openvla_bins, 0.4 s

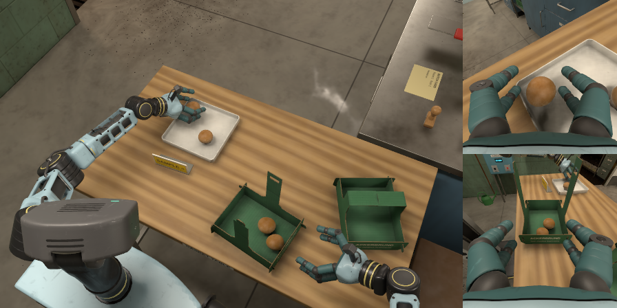R 201 233 1014, -73 -23 65, 59 -70 41, 79, tips 18 -48 131, 19 48 131, -19 48 131, -19 -48 132. L -128 -172 1426, 70 -14 70, 50 79 -35, 64, tips 19 40 131, 19 -40 131, -19 -40 131, -19 40 131. Base. Camera 1159, -3 -53 -85

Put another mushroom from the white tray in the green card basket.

128 128 128 128 128 128 182 128 128 128 128 128 128 128 128 128 128 128 128 128 128 128 128 128 128 94 128 121 128 128 135 128 128 135 128 128 122 128 128 128 128
